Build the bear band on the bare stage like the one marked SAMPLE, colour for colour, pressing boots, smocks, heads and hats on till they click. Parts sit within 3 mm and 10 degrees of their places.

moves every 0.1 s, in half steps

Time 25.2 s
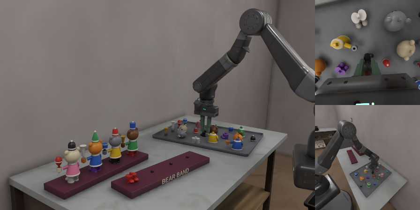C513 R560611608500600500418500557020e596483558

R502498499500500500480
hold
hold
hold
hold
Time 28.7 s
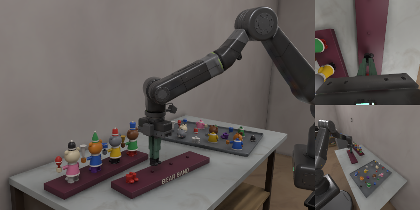C513 R498600489500600500577500436007e576489491

R490518474500520500500
R496510491
R501502497498502501500
hold
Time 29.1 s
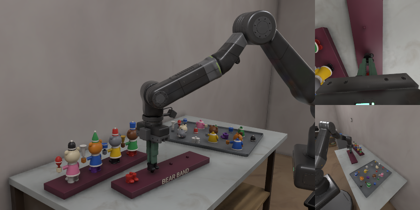C513 R497602487500600500572500431007e574492489

hold
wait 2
R502498504
R504498505
hold
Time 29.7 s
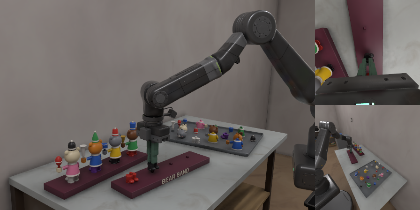C513 R498602487500600500573499431007e574491489

R503496501
hold
hold
R503502501
R503508501
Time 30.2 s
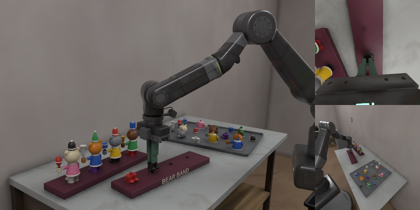C513 R497603487500600500573499431007e574491489

R501510502
R501510502
R503510501
R503508501
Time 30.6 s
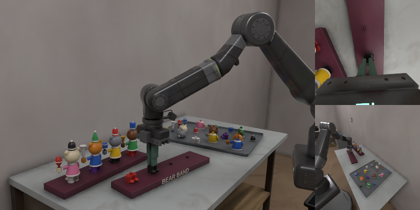C513 R497605487500600500573499431007e573493489

R503504501501500502500
hold
hold
R503506501
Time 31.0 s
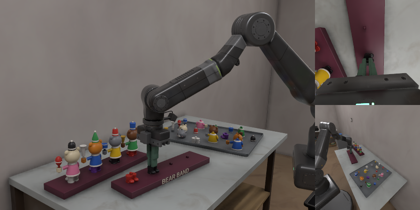C513 R497606487500600500573500431007e573493489

R503512501
R503518501
R503520501
R503522501
hold
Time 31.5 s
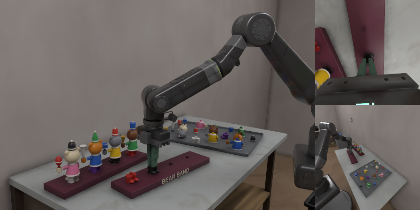C513 R497606487499600500573501431007e573493489

hold
R503510501
R503500501
R503496501
R503494501
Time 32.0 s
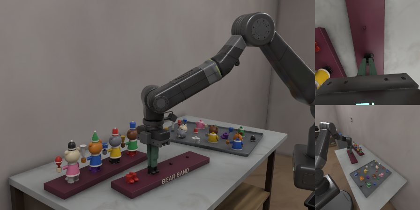C513 R497606487500600500573500431007e573493489

hold
hold
R503494501500500500513
hold
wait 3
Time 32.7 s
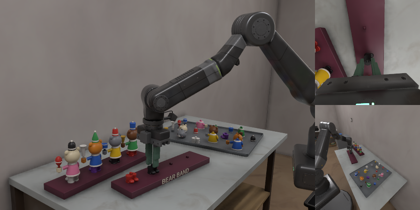C513 R497605487500600500573500431020e573492489

hold
hold
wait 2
R504478505500502500500
R511460515
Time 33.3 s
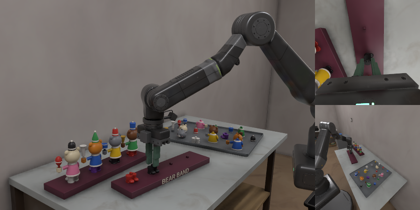C513 R498604487500600500572500431020e574492489

R532460540500506500500
R552474568500510500500
R564486583500512500500
R567496583500512500500
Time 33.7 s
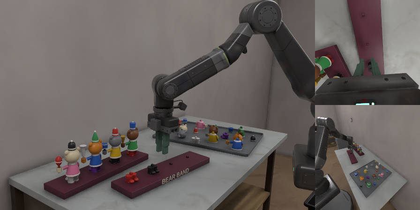C513 R507598500500600500567500426020e581482496

R565502584500514500500
R565502584500514500500
R567500583500514500500
R567500583502514499500
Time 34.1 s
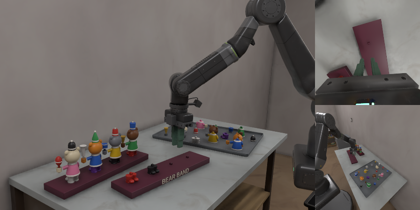C513 R522598519499600500559500419020e587475506

R565502584502516499500
R565502584500516500500
R567502583499516498500
R567502583502516499500
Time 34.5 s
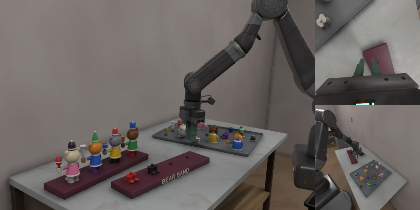C513 R536599538500600499549500413020e593471516

R565502584502516499500
R565500584500516500500
R565502584500516500500
R564502583502514499500
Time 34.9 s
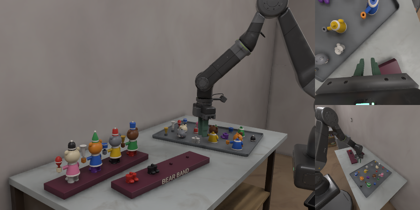C513 R550600557500600499538500407020e599468526

R566502582502514499500
R565502584500514500500
R565502584500514500500
R564502583502514499500
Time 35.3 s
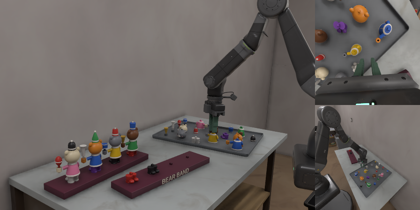C513 R564600575500600499527499404020e604467537

R566500582502514499500
R566502582502514499500
R561506577502512499500
R552510566500508500500
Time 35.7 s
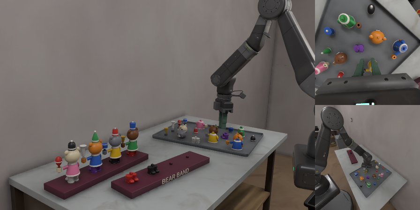C513 R578601594500600500517500401020e609468548

R537514544500506500500
R521516525502504499500
R509512509502502499500
hold
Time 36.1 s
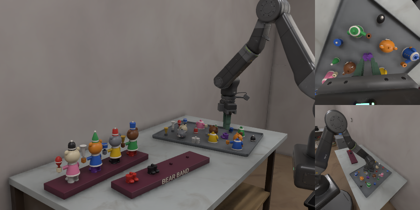C513 R584605601500600500514500401020e610471554

hold
hold
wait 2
R500498496
hold
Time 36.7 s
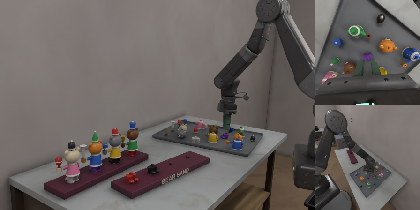C513 R584605600500600500514500401020e610471554

hold
hold
R499508498
R499518498
R502522499
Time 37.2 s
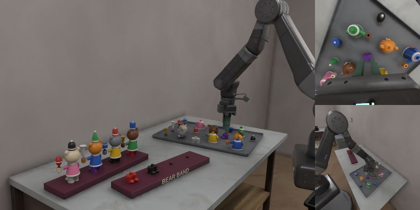C513 R583607600500600500514500401020e609472555

R504522498
R502516499
R501508497
R501502497
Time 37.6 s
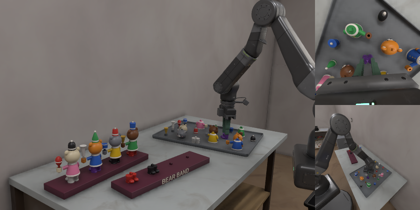C513 R583611600500600500514500401020e607474556

hold
R502498499500500500480
hold
hold
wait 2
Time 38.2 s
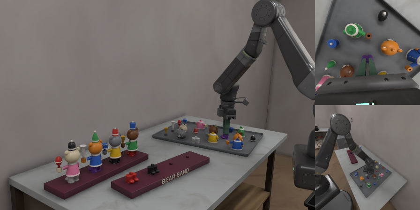C513 R584611600500600500514500401007e607474556

hold
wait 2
R500480496500494500500
R496458491500488500500
R483440475500476500500
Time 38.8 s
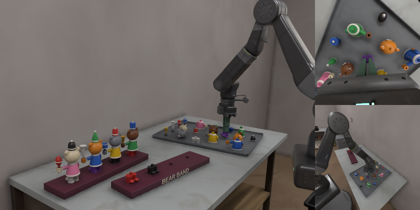C513 R583606600500600500518500402007e609471554

R470432457500464500500
R457444438500458500500
R449464425500454500500
R443480419500450500500
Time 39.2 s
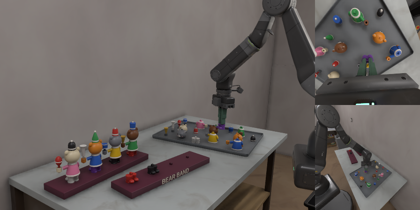C513 R574595587500600500548500412007e611465541

R443488419498448501500
R443496419498448501500
R442500417500446500500
R442504417500444500500
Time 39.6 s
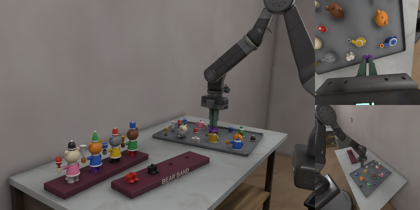C513 R561594569501600501579500439007e607464531

R443504419498444501500
R443504419498442501500
R443504419499442503500
R443506419499444503500
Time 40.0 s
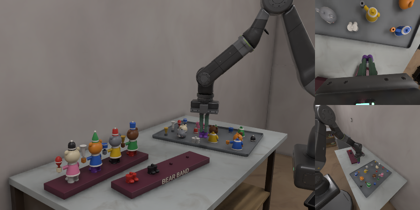C513 R548595551500600500598500479007e601466522

R443506419500444500500
R441504419500444500500
R443504419498446501500
R443504419498446501500
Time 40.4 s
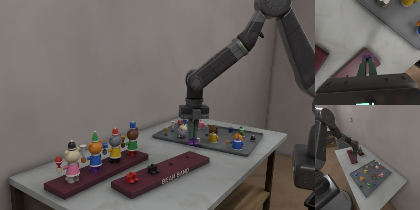C513 R534596533500600500598500522007e594470513

R444506420500448500500
R444506420500452500500
R444506420498454501500
R449508427498460501500
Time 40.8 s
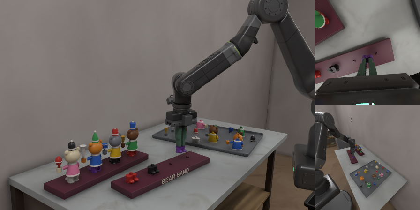C513 R521598515500600500582499557007e587475504

R455512437498466501500
R470516457498476501500
R484518476500486500500
hold
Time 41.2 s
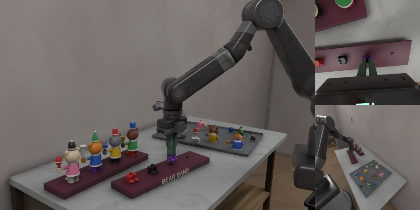C513 R514602504500600500569500572007e582481498

R502502499
hold
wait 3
R504498503
R504498505
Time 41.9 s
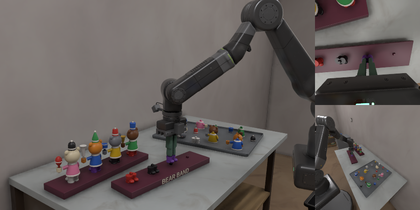C513 R514602504501600500569499572007e582481498

hold
hold
hold
R503502501
R501506502
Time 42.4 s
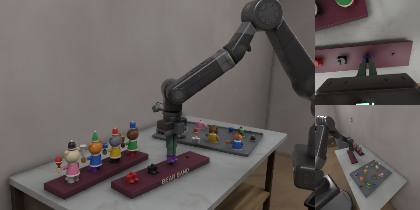C513 R514603504500600500569499572007e582481498

R501510502
R503512501
R503510501
R503508501
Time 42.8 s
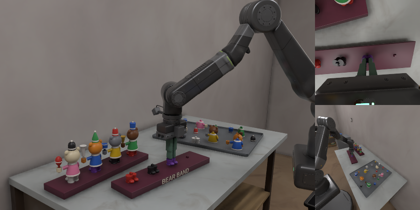C513 R514605505501600500569499572007e580482498

hold
hold
R503508501
R503514501
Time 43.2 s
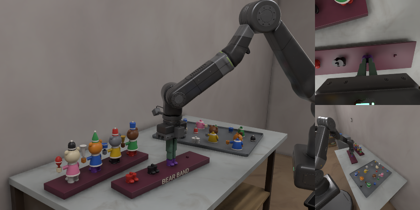C513 R514606504500600500569500572007e580483498

R503518501
R501520502
R501522502
R501522502500500500500
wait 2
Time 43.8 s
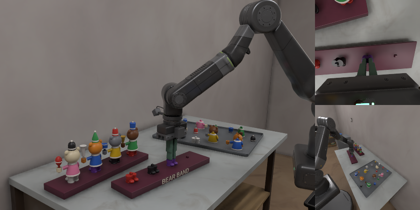C513 R514606504500600500569500572007e580483498

R503510501
R503500501
R503496501
R501494502
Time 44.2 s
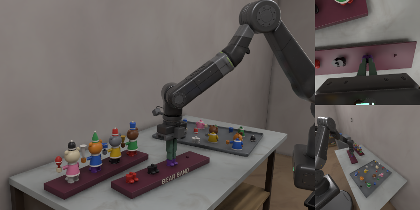C513 R514606504500600500569500572007e580483498

hold
hold
R501494502500500500513
hold
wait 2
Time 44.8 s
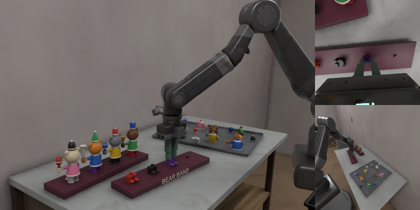C513 R514605505500600500569500572020e580483498

hold
hold
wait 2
R504478505500498500500
R510460515498496501500
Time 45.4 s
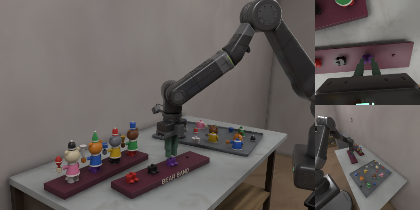C513 R514602505500600500568500573020e581482498

R522462547499492503500
R534476579500490500500
R539488595500488500500
R540498598500484500500
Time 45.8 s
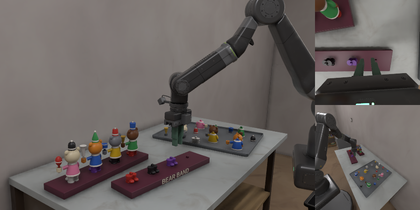C513 R521598523500600500562501579020e586476507

R542504597502484499500
R542504597502484499500
R540504598500484500500
R540504598500484500500
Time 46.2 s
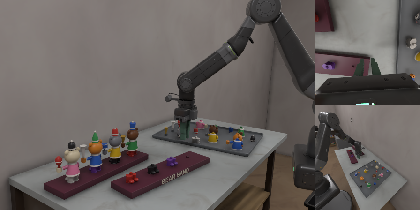C513 R530599544500600499551500586020e589474518

R542504597500482500500
R541504596502482499500
R539504596503484501500
R541504596500486500500
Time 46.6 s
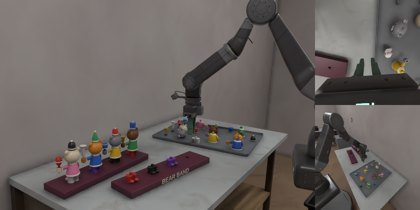C513 R539601566500600500540500592020e591474530

R539506590500488500500
R534510579502490499500
R523516553502492499500
R514518529
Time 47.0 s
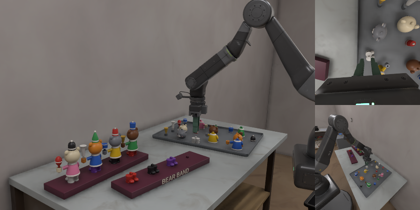C513 R545604581500600500533500594020e592476540

R505512511
hold
hold
hold
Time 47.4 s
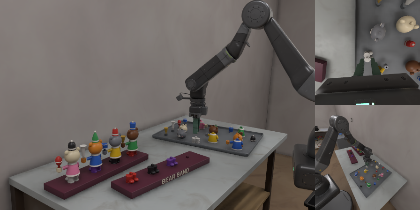C513 R545605582500600500533500594020e592477541

R502498499500498500500
hold
R502504499
R501514497
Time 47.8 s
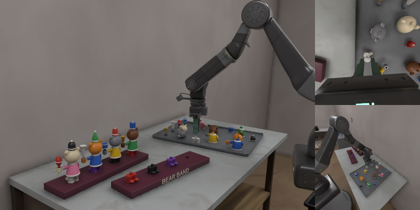C513 R545606582500600500532500595020e592477541

R501520497
R502522499
R502520499
R502512499
